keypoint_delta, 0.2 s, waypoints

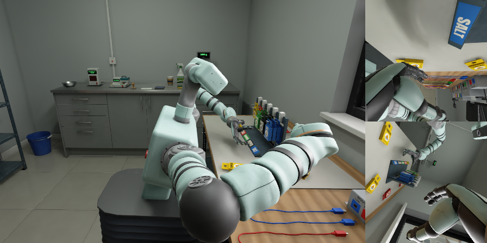R 385 258 578, 82 42 39, -33 -21 92, 65, tips 13 0 104, 18 78 105, 3 78 105. L 322 415 980, 56 -19 -81, 44 -76 48, 71, tips 13 2 104, 18 -82 106, 4 -81 106. Base. Camera 538, 0 33 94, 100 0 0

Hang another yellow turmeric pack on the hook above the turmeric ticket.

R500500500502501496499499504t500499500i500500500m500500500 L505493491475509471482515496t500500500i500500500m500500500 B500500500
